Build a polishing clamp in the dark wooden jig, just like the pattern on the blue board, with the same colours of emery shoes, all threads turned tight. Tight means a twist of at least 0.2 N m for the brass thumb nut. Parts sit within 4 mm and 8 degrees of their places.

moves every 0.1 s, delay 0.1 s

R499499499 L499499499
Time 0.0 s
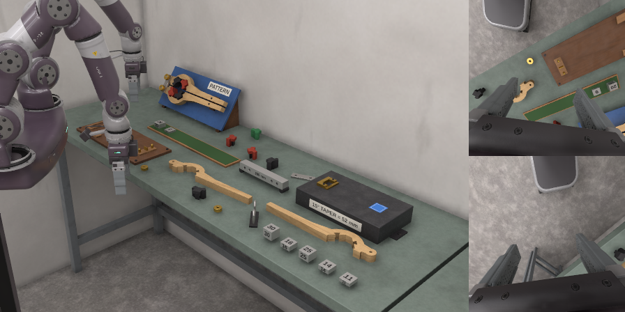C526 R427684589500600500492500600094e401562580 L415671728501600501492499600094e383563693

B503500502
B511502506
B522504513
B533505519
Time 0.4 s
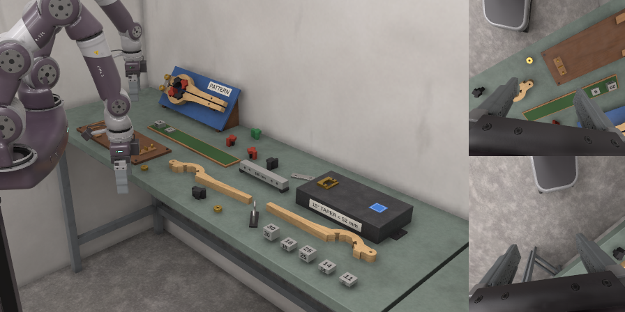C526 R431683592501600500491500600094e406562583 L416670730501600501490499600094e386563695

B542507525
B550509529
B556510533
B561511536
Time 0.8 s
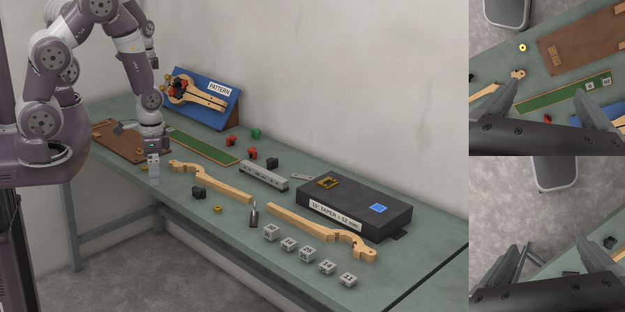C526 R450684603501600500484500599094e422562590 L425671740501600501483499599094e395563701

B563511537
B564512537
B562511536
B558511535
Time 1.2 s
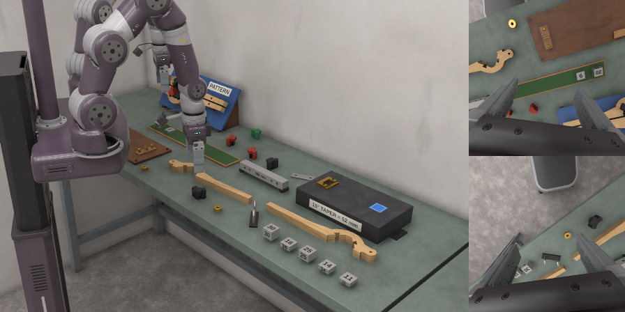C526 R477684622500600500473500596094e450562606 L438671756500600501472499596094e411563713

B552509532
B546508527
B537506521
B527505516
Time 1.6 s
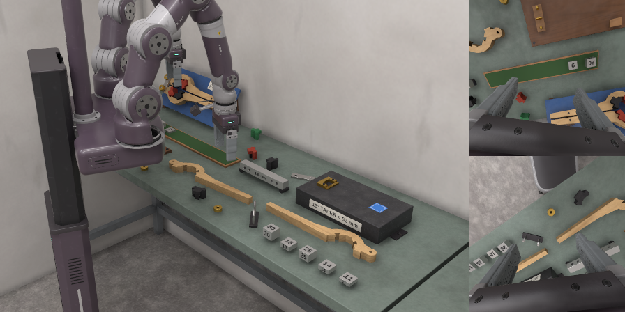C526 R497684640500600500464500593094e472562622 L446671770500600501464500593094e423563726

B516503510
hold
hold
hold
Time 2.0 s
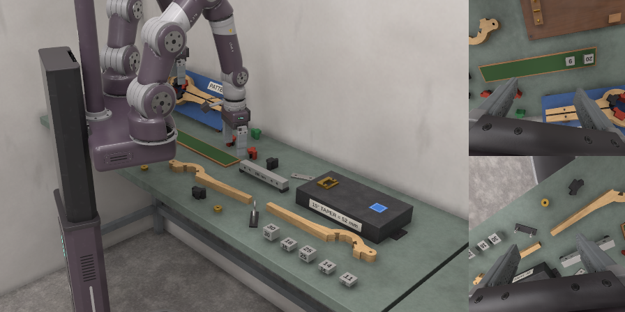C526 R502684646500600500462500593094e479562629 L447671774500600501462500592094e427563730

hold
hold
hold
hold
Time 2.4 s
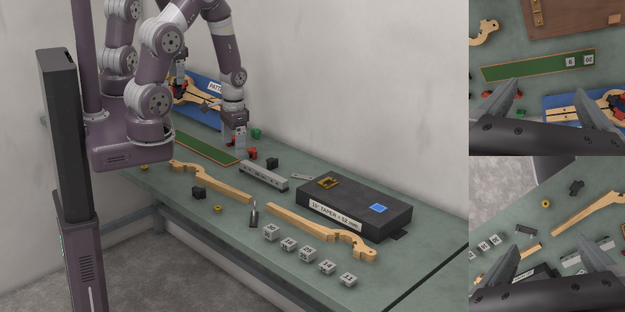C526 R502684645500600500462500593094e480562629 L447671774500600501462499592094e428563730

hold
hold
R503499488500502500500 L504502487500501500484
R508500477500504500500 L511506475499502500500
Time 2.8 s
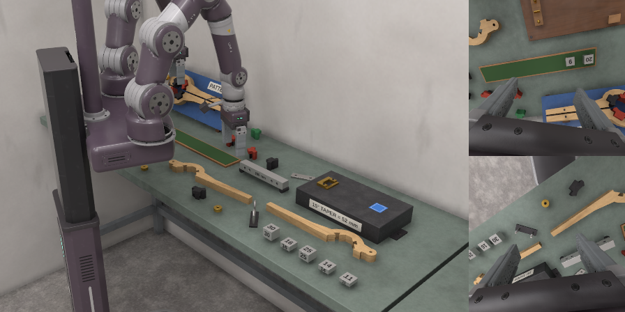C526 R502684645500600500462500593094e480562629 L447671773500600501462499592094e427563730

R514500464500506500500 L518509462500504500500
R517500454500508500500 L522510452500505500500
R516499446500509500500 L525512445500505500500
R514499442500510500500 L526514442500505500500
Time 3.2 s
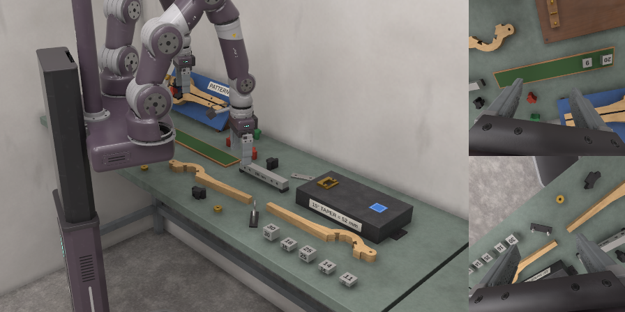C526 R508684629500600501472499596094e483561621 L456676757500600500467499595078e432562725

R510499440499511500500 L526515441500506499500
R506500439499511499500 L526515442499506499500
R502500439499510499500 L526515443499505499500
R498499439499510500500 L526515442499505499500
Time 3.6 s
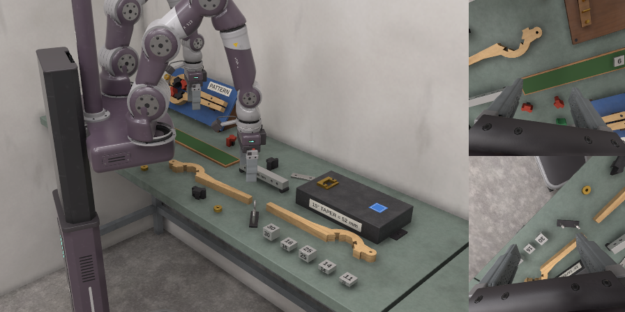C526 R512684604500600502487498599094e486561605 L467683732500600501475499597078e441563715

R496499443498510500500 L526515442499506499500
R495499450498509500500 L527515442499506499500
R495499462499506500500 L527515442499506500500
R496499473499504500500 L527516443499506500500
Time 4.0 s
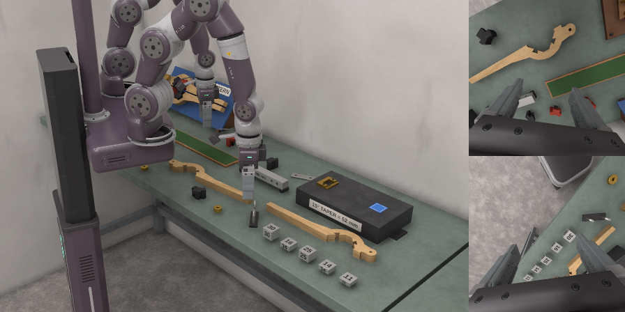C526 R511684581500600501500499600094e485562591 L479689707500600501483499599078e452567703

R497499486 L527516443499505499500
R498499495 L526516443498505499500
R499499500499501500500 L527515443498506499500
L527515443499506499500
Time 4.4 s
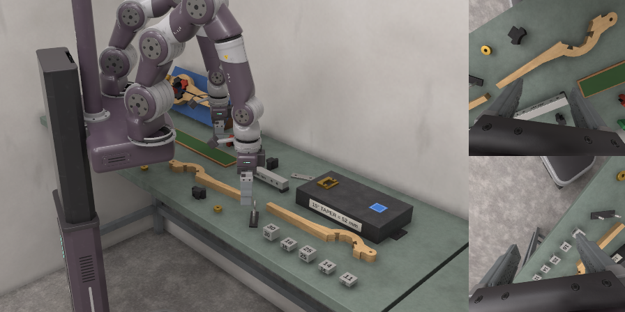C526 R510684576500600501503499600094e484562587 L490696683499600501491499600078e462574687

L527515442499505499500
R498499500 L527516442498506499500
L528516443498506499500
L527516443499506499500
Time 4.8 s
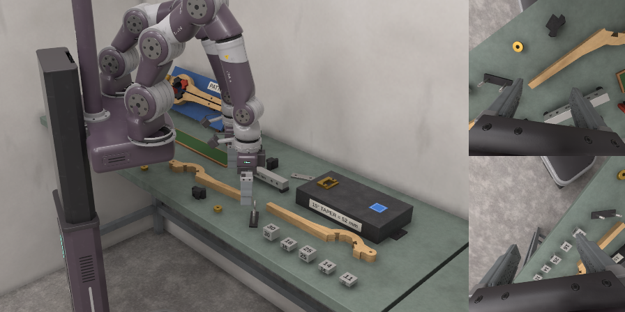C526 R510684576500600500503500600094e484562587 L502703658499600501499499600078e469584672

L527515443499505499500
L527516444499505499500
L523519452499505499500
L518522463499504499500
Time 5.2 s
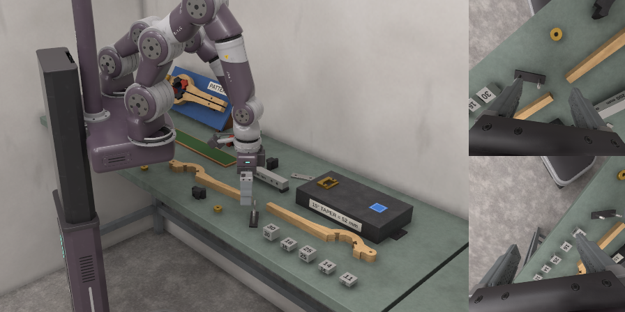C526 R510684576500600500503500600094e484562587 L514710635499600501507499600078e473599658

L511523477
L505522489498501499500
L502513496
L500504499
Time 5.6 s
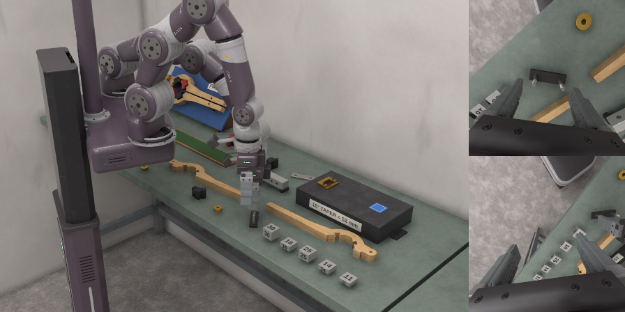C526 R510684576500600500503500600094e484562587 L518720626499600500510500600078e475613652

hold
hold
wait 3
R498498501 L499498501
hold
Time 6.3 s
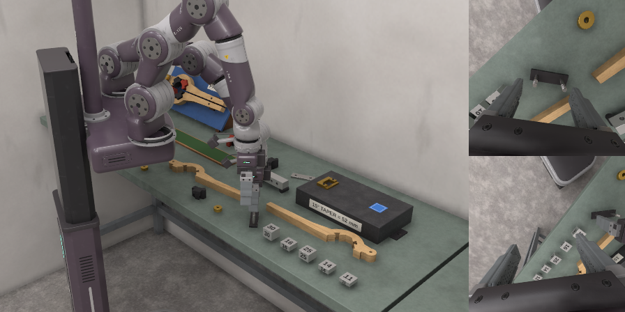C526 R510684576500600500504500600094e484562587 L518720626500600500510500600078e475614651

hold
L498499501
R499499501
L499504502
L499513503
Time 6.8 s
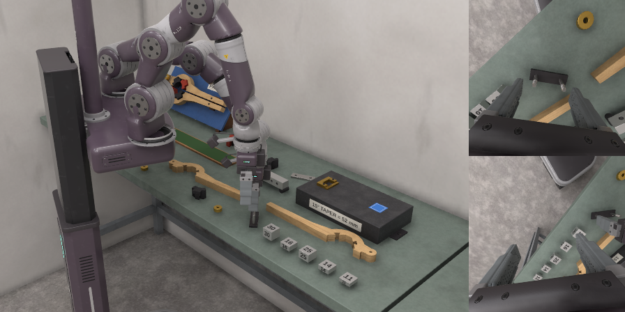C526 R510684576500600500504500600094e484562587 L518720626500600500510500600078e476614652

L499519503
L499521502
L499515501
L499506501
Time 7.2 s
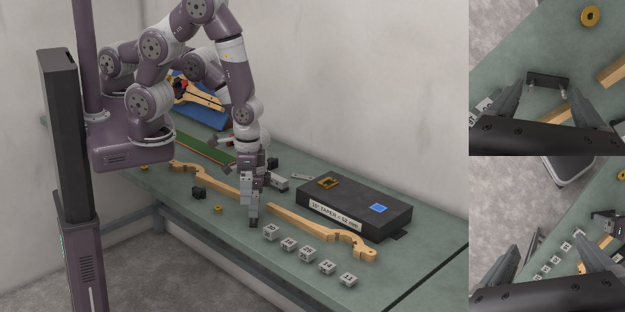C526 R510684576500600500503500600094e484562587 L518727627500600500510500600078e476620652

hold
hold
L498499501500500500460
L499499501500500500460
L499499500500500500460
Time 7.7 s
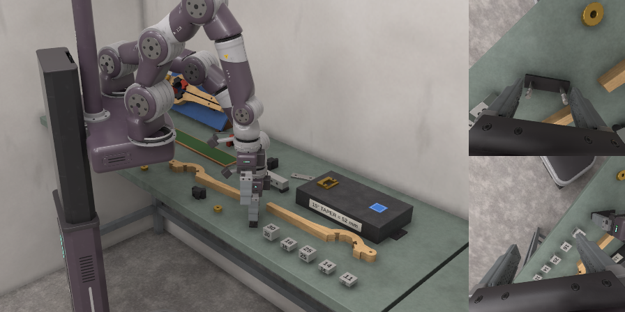C526 R510684576500600500504500600094e484562587 L518729627500600500510500600078e477622652

hold
hold
hold
L499499501500500499460
